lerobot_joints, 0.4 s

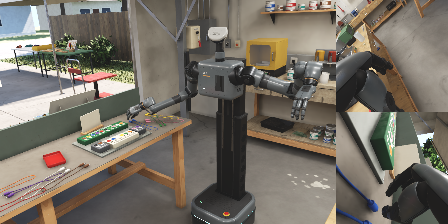R joints -35 28 23 98 -14 -24 13, 301 -703 48, 2 -70 -72, 96 -19 21, 9, tips 17 28 124, 25 64 125, 6 44 74, -13 40 67. L joints -30 64 65 106 86 -91 -12, 332 635 360, 0 0 -100, -100 0 0, 96, tips 17 13 122, 29 -106 123, 6 -107 125, -18 -107 121. Torso joints 759. Base. Camera 1761 1093 879, -69 -65 -33, -67 74 -6
{"right_j1.pos": -35.1, "right_j2.pos": 27.6, "right_j3.pos": 23.2, "right_j4.pos": 98.2, "right_j5.pos": -14.3, "right_j6.pos": -24.1, "right_j7.pos": 12.8, "right_grip.pos": 10, "right_thumb_x.pos": 17.1, "right_thumb_y.pos": 28.3, "right_thumb_z.pos": 123.5, "right_index_x.pos": 25.0, "right_index_y.pos": 64.0, "right_index_z.pos": 124.9, "right_middle_x.pos": 5.6, "right_middle_y.pos": 44.2, "right_middle_z.pos": 74.5, "right_ring_x.pos": -13.1, "right_ring_y.pos": 40.1, "right_ring_z.pos": 67.2, "left_j1.pos": -30.1, "left_j2.pos": 64.2, "left_j3.pos": 65.2, "left_j4.pos": 106.5, "left_j5.pos": 86.2, "left_j6.pos": -91.4, "left_j7.pos": -12.5, "left_grip.pos": 100, "left_thumb_x.pos": 16.8, "left_thumb_y.pos": 12.6, "left_thumb_z.pos": 122.0, "left_index_x.pos": 29.1, "left_index_y.pos": -106.0, "left_index_z.pos": 123.5, "left_middle_x.pos": 5.6, "left_middle_y.pos": -106.9, "left_middle_z.pos": 124.6, "left_ring_x.pos": -18.0, "left_ring_y.pos": -107.0, "left_ring_z.pos": 121.0, "t1.pos": 759.4, "forward.pos": 0.0, "left.pos": 0.0, "turn_left.pos": 0.0}

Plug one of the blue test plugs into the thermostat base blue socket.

{"right_j1.pos": -34.6, "right_j2.pos": 26.8, "right_j3.pos": 23.4, "right_j4.pos": 96.7, "right_j5.pos": -15.0, "right_j6.pos": -22.6, "right_j7.pos": 12.6, "right_grip.pos": 9, "right_thumb_x.pos": 17.1, "right_thumb_y.pos": 28.2, "right_thumb_z.pos": 124.1, "right_index_x.pos": 25.6, "right_index_y.pos": 64.1, "right_index_z.pos": 124.5, "right_middle_x.pos": 5.6, "right_middle_y.pos": 44.1, "right_middle_z.pos": 74.4, "right_ring_x.pos": -12.9, "right_ring_y.pos": 40.1, "right_ring_z.pos": 67.0, "left_j1.pos": -30.1, "left_j2.pos": 64.2, "left_j3.pos": 65.2, "left_j4.pos": 106.5, "left_j5.pos": 86.2, "left_j6.pos": -91.4, "left_j7.pos": -12.5, "left_grip.pos": 100, "left_thumb_x.pos": 16.8, "left_thumb_y.pos": 12.6, "left_thumb_z.pos": 122.0, "left_index_x.pos": 29.1, "left_index_y.pos": -105.9, "left_index_z.pos": 123.5, "left_middle_x.pos": 5.6, "left_middle_y.pos": -106.9, "left_middle_z.pos": 124.6, "left_ring_x.pos": -18.0, "left_ring_y.pos": -107.0, "left_ring_z.pos": 121.0, "t1.pos": 759.4, "forward.pos": 0.0, "left.pos": 0.0, "turn_left.pos": 0.0}
